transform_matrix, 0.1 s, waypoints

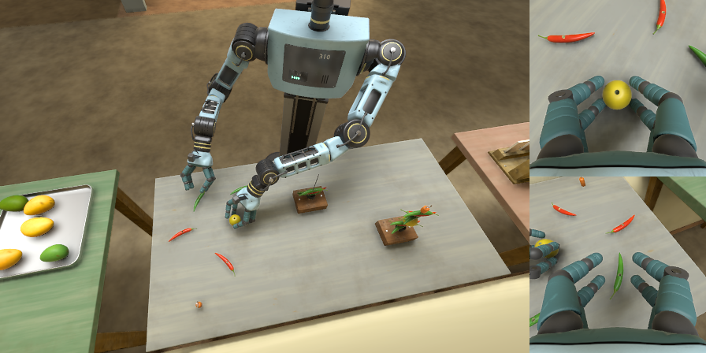R 521 -332 932, 79 0 -62, -1 -100 0, 38, tips 19 -27 131, 19 27 131, -19 27 131, -19 -27 131. L 594 -172 885, 54 -42 -73, -61 -79 0, 32, tips 19 23 131, 19 -25 131, -19 -25 131, -19 25 131. Base. Camera 889 -1 1719, -51 -11 -86, -21 98 0
right matrix: 0.617 -0.008 0.787 0.521 -0.009 -1.000 -0.003 -0.332 0.787 -0.005 -0.617 0.932; gripper: 0.038; thumb: 0.019 -0.027 0.131; index: 0.019 0.027 0.131; middle: -0.019 0.027 0.131; ring: -0.019 -0.027 0.131
left matrix: 0.581 -0.611 0.538 0.594 -0.447 -0.792 -0.417 -0.172 0.680 0.002 -0.733 0.885; gripper: 0.032; thumb: 0.019 0.023 0.131; index: 0.019 -0.025 0.131; middle: -0.019 -0.025 0.131; ring: -0.019 0.025 0.131
base: 0.000 0.000 0.000

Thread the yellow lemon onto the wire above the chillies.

right matrix: 0.603 -0.155 0.782 0.535 -0.099 -0.988 -0.120 -0.336 0.791 -0.005 -0.611 0.917; index: 0.019 0.027 0.130
left matrix: 0.578 -0.618 0.534 0.594 -0.450 -0.786 -0.423 -0.172 0.681 0.004 -0.732 0.885; gripper: 0.022; thumb: 0.019 0.017 0.131; index: 0.019 -0.020 0.131; middle: -0.019 -0.020 0.131; ring: -0.019 0.019 0.131
base: 0.001 0.000 -0.001
